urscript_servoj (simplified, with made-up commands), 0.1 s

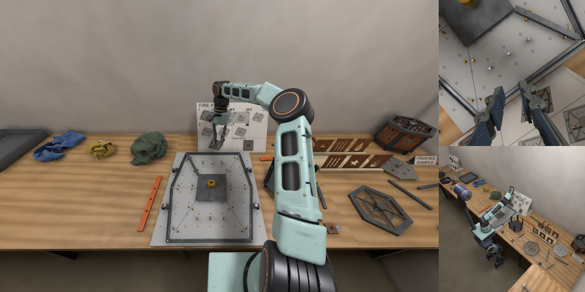R joints 15 59 55 65 -38 81 55, 602 141 978, -15 7 -99, 37 93 1, 26. Torso joints 371. Base. Camera 2 135 1512, 73 0 -69, 0 -100 0
servoj([0.2595, 1.0328, 0.9573, 1.1387, -0.6679, 1.4198, 0.9565])
rq_move(206)
set_torso([0.371])
set_base([0.000, 0.000, 0.0000])

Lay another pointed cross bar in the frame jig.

servoj([0.3216, 1.0081, 0.9133, 1.1020, -0.6372, 1.4041, 1.0829])
set_base([0.000, 0.000, 0.0001])
